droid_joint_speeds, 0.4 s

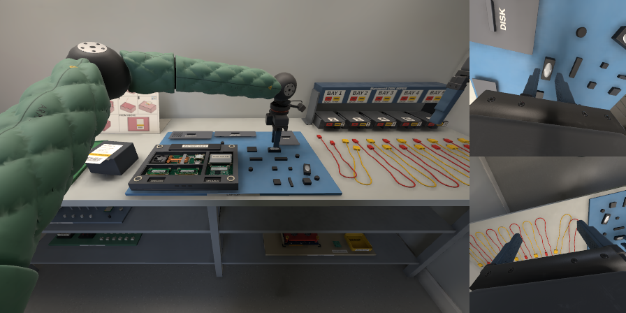R joints 6 110 16 119 -61 98 -147, 524 -511 1104, 0 0 -100, 0 100 0, 110. L joints 109 10 -104 87 -71 80 -17, 771 -164 907, 0 0 -100, -100 1 0, 31. Torso joints 478. Head 0 33. Camera 149 -6 1256, 83 0 -56, 0 -100 0

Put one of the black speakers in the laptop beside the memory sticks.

[0.00, 0.00, 0.00, 0.00, 0.00, 0.00, 0.00, 0.00, -0.01, 0.00, -0.01, 0.00, -0.01, -0.01, 0.00, 0.72, 0.000, 0.00, 0.00]
